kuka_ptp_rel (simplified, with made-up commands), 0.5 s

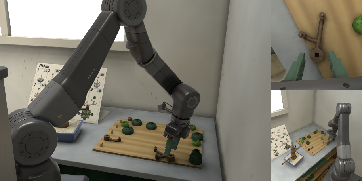R joints 51 49 83 14 52 63, 362 -400 56, 11 17 -98, 84 -54 0, 44. Torso joints 465. Base. Camera -518 -308 555, 95 5 -29, 6 -100 2

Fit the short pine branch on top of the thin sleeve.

PTP_REL {A1 0.01, A2 2.48, A3 0.07, A4 0.51, A5 -2.42, A6 -0.82}
